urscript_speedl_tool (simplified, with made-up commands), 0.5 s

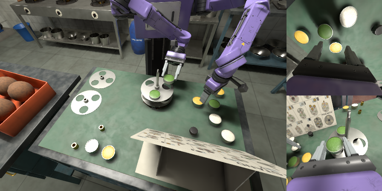R 110 465 495, -35 50 -79, -92 0 40, 54. L 291 514 399, -2 100 3, -83 0 -56, 72. Camera 613, -4 78 63, 100 5 0

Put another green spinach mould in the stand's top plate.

right: speedl(in_tool([-0.003, 0.003, 0.007, -0.04, 0.01, 0.02]), a=5)
right: rq_move(135)
left: speedl(in_tool([0.030, -0.050, 0.022, 0.00, 0.05, 0.00]), a=5)
left: rq_move(60)
